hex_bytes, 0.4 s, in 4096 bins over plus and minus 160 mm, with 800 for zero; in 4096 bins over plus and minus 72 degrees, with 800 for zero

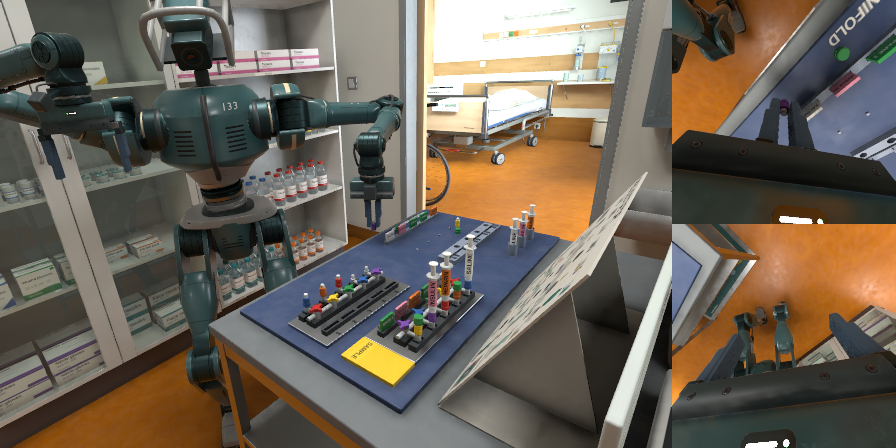R -483 153 754, 0 100 0, -97 0 -23, 110. L 74 399 995, 0 100 0, 97 0 -24, 12. Base. Camera 465, -3 37 93, 100 7 0

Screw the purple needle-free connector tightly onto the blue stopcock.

8008008008008008000004D07D06717FA7FD3D4E7D800800800
